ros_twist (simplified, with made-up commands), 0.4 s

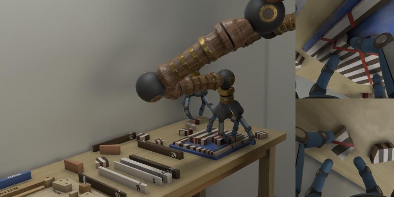R 786 -130 56, -1 0 -100, -9 100 0, 63, tips 0 -41 179, 146 0 158, 0 41 179, -50 0 179. L 418 14 50, 10 -24 -97, -13 96 -25, 37, tips 0 28 179, 114 0 177, 0 -29 179, -115 0 178. Base. Camera -682 1307 590, 78 -59 -21, -61 -79 -4

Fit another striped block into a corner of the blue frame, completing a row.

right_twist: {linear: {x: 0.013, y: 0.004, z: -0.055}, angular: {x: 0.00, y: -0.01, z: 0.00}}
right_gripper: {position: 0.063}
right_thumb: {thumb_x: 0.000, thumb_y: 0.000, thumb_z: 0.000}
right_index: {index_x: 0.000, index_y: 0.000, index_z: 0.000}
right_middle: {middle_x: 0.000, middle_y: 0.000, middle_z: 0.000}
right_ring: {ring_x: 0.000, ring_y: 0.000, ring_z: 0.000}
left_twist: {linear: {x: 0.000, y: 0.000, z: 0.000}, angular: {x: 0.00, y: 0.00, z: 0.00}}
left_gripper: {position: 0.022}
left_thumb: {thumb_x: 0.000, thumb_y: -0.010, thumb_z: -0.003}
left_index: {index_x: 0.002, index_y: 0.000, index_z: -0.001}
left_middle: {middle_x: -0.002, middle_y: 0.017, middle_z: -0.006}
left_ring: {ring_x: -0.003, ring_y: 0.000, ring_z: -0.003}
cmd_vel: {linear: {x: 0.000, y: 0.000}, angular: {z: 0.000}}
